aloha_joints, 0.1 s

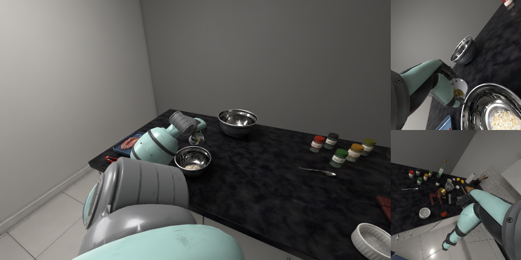R joints 136 17 -85 91 -82 98 -104, 454 10 500, 0 0 -100, 100 0 0, 96, tips 15 -12 123, 21 106 124, 4 106 125, -13 107 122. L joints -31 37 60 134 27 -83 14, 291 635 147, 5 39 -92, -79 -54 -28, 46, tips 15 -15 124, 21 -76 125, 4 -76 125, -12 -70 121. Torso joints 471. Camera 81 85 531, 29 81 -50, 94 -35 -1
[-0.533, 0.640, 1.052, 2.333, 0.469, -1.445, 0.243, 0.48, 0.015, -0.015, 0.124, 0.021, -0.076, 0.125, 0.004, -0.076, 0.125, -0.012, -0.070, 0.121, 2.377, 0.291, -1.475, 1.597, -1.426, 1.708, -1.821, 1.00, 0.015, -0.012, 0.123, 0.021, 0.106, 0.124, 0.004, 0.106, 0.125, -0.013, 0.107, 0.122, 0.471]

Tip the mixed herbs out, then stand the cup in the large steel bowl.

[-0.585, 0.653, 1.003, 2.376, 0.330, -1.480, 0.240, 0.32, 0.015, -0.027, 0.123, 0.021, -0.070, 0.124, 0.004, -0.071, 0.124, -0.012, -0.070, 0.122, 2.377, 0.291, -1.475, 1.597, -1.426, 1.708, -1.821, 1.00, 0.015, -0.012, 0.123, 0.021, 0.106, 0.124, 0.004, 0.106, 0.125, -0.013, 0.107, 0.122, 0.471]
